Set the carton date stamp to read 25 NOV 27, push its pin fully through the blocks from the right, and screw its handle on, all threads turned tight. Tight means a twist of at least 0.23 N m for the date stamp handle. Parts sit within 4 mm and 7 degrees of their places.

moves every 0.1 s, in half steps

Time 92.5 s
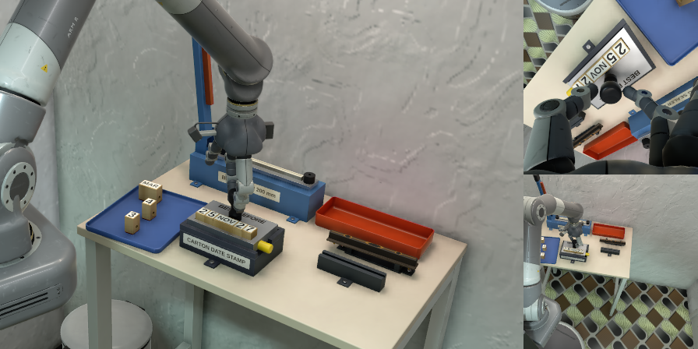C528 R502698598500600500466500594041t500467676i530625657m500531678r470625657e442566550

R500500500500394500500e526494478
R498500498498392500500
R500500500500392500500
R502500500500392500500
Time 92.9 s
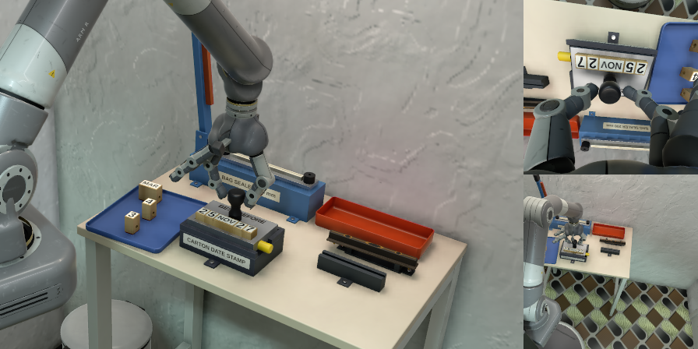C528 R502698598500600500407500538041t500467676i530625657m500531678r470625657e449565544

R502500498500396500500t500505500m500496500
R498500500500418500500t500506500m500490500e517498485
R498500500500444500500
R500500500500470500500t500501500m500495500
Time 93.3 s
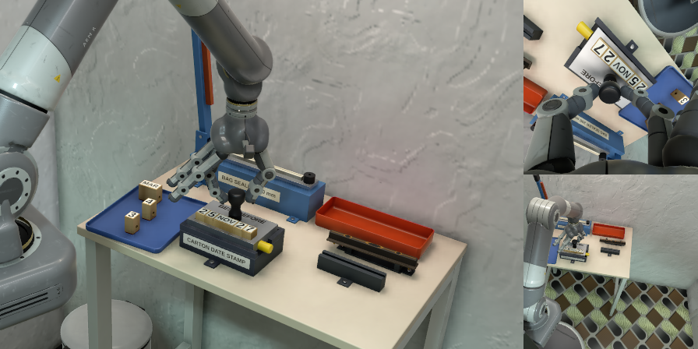C528 R502698598500600500402500482032t500470677i530625657m500525679r470625657e453564540

Rt500506498i500499501m500494498r500499500
R500500500t500515495i500494505m500481492r500496503
Rt500524491i500493506m500468485r500493506
R500500500500508500500t500525490i500492506m500466484r500492506
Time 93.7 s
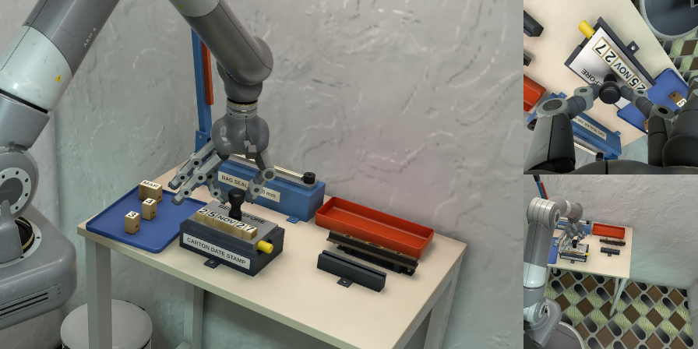C528 R502698598500600500402500482029t500472676i530619661m500524678r470620661e454565540

R500500500500548500500t500525490i500492506m500466484r500492506
R498498500500590500500i500492506r500492506
R498498500500608500500t500524491i500492505r500492505e470502527
R500500500500612500500i500492505r500492505
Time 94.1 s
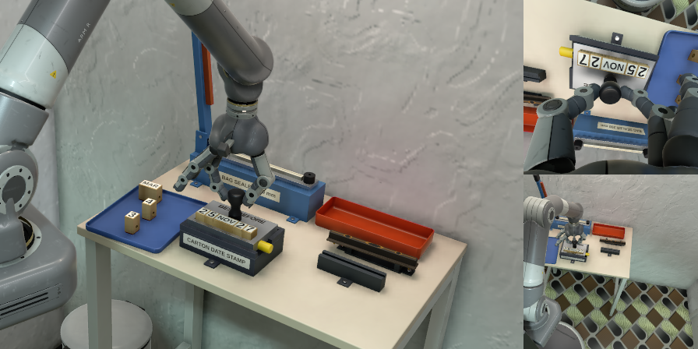C528 R502698598500600500412500548029t500472675i530609668m500524678r470610668e449565544

R500498500500612500500i500492505r500492505
R502498500500612500500i500492505m500465484r500492505
R502500500500612500500i500492505r500492505e466510529
R500500500500610500500i500492504r500493504
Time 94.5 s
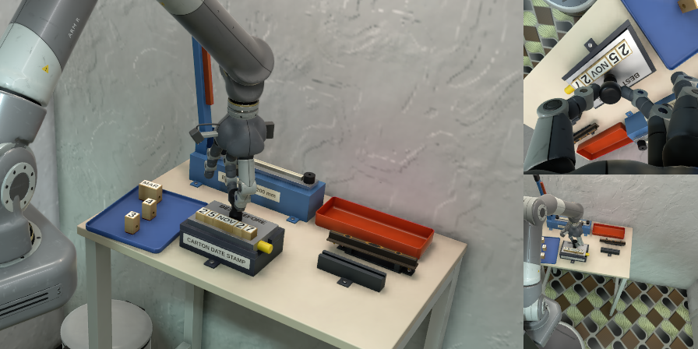C528 R502698598500600500479500598029t500472675i530600674m500524678r470600674e443566549

R500498500500610500500
R500500500500612500500
R500500498498612500500i500497501e463516533
R500498498498604500500
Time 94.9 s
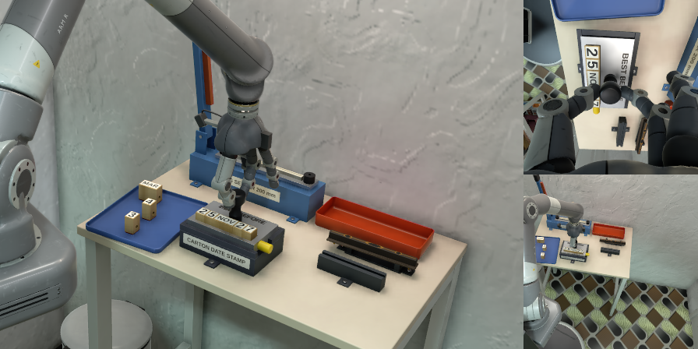C528 R502698598500600500560500580028t500472675i530595676m500524678r470597676e436569556

R500498500500578500500
R500498498500552500500
R500498498500538500500
R500500500500536500500
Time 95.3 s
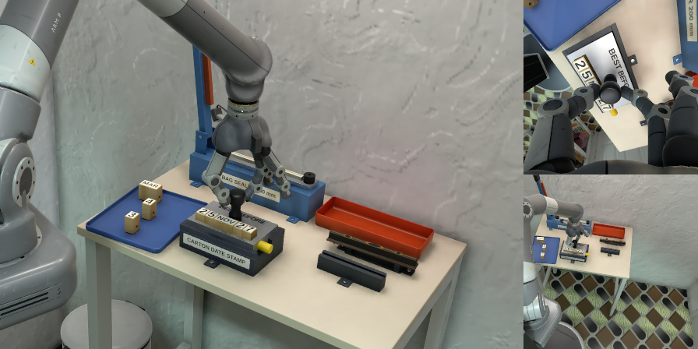C528 R502698598500600500587500549028t500472675i530594676m500524678r470597676e432572559

R500498498500536500500e483512515
R500498498500536500500
R500500498500536500500
R500500498500536500500
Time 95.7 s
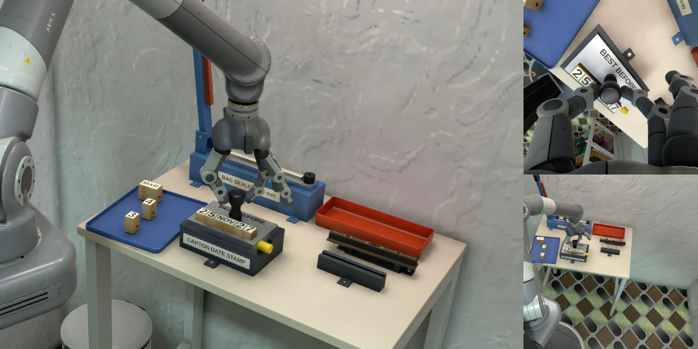C528 R503698598500600501598500522028t500472675i530594676m500524678r470597676e428574562

R500498498498536500500
R498498498498536500500
R498500498500538500500
R500500498500542500500
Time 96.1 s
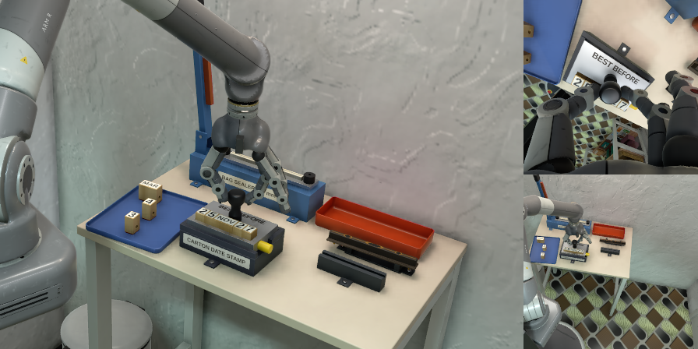C528 R503698598500600500600500493028t500472675i530594676m500524678r470597676e426576565

R500500498500568500500
R500500498500592500500
R498498498500578500500e474528524
R498498498500550500500
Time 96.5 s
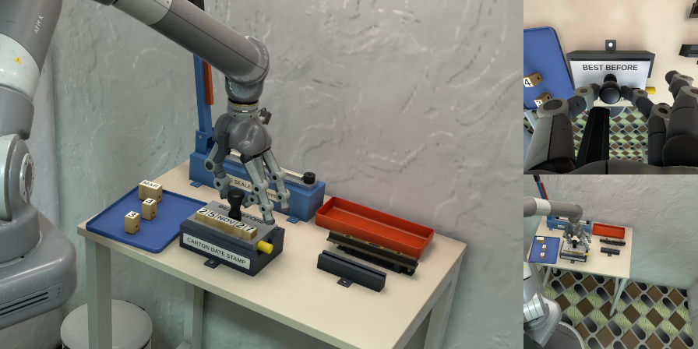C528 R502698598500600500580500440028t500472675i530594676m500524678r470597676e420581569

R500500498500538500500
R500500498500536500500
R500498498500536500500
R500498498500542500500
